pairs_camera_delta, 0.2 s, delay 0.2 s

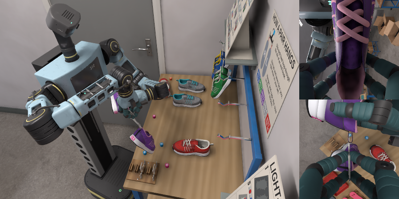R -79 61 955, 12 66 75, 79 -51 33, 0, tips 19 -6 131, 19 6 130, -19 7 130, -19 -6 130. L -140 28 1030, -91 35 -22, 12 73 67, 32, tips 18 25 129, 19 -23 129, -19 -22 129, -19 24 130. Base. Camera 1835, -12 -73 -67

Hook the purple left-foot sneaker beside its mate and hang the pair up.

R: position x=+1 y=+1 z=-1 grip=+1 thumb thumb_x=+0 thumb_y=+22 thumb_z=-12 index index_x=+0 index_y=-37 index_z=-30 middle middle_x=+0 middle_y=-36 middle_z=-30 ring ring_x=+0 ring_y=+35 ring_z=-28 | L: position x=+1 y=+1 z=-1 rotation rx=+0.1 ry=-0.1 rz=+0.1 grip=-15 thumb thumb_x=+1 thumb_y=-18 thumb_z=-5 index index_x=+0 index_y=+31 index_z=-15 middle middle_x=+0 middle_y=+30 middle_z=-14 ring ring_x=+0 ring_y=-34 ring_z=-16 | base forward=+34 left=+16 turn_left=+7.5
